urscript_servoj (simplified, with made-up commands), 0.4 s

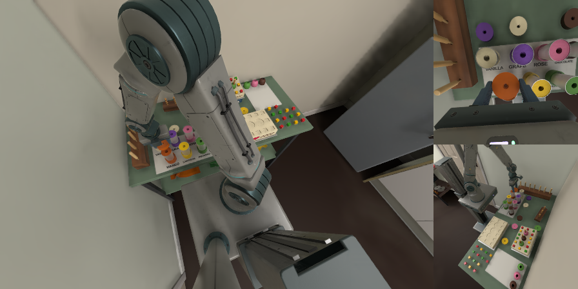R joints -38 21 3 127 -16 28 56, 387 251 135, 14 -2 -99, -2 -100 2, 57. Torso joints 540. Base. Camera -15 128 733, 45 -17 -88, -35 -94 0
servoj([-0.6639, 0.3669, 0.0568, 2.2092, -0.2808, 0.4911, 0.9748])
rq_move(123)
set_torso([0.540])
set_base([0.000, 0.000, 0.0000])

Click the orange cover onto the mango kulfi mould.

servoj([-0.7479, 0.3606, 0.0187, 2.2961, -0.3277, 0.4158, 1.0770])
rq_move(146)
set_base([0.000, 0.000, 0.0001])
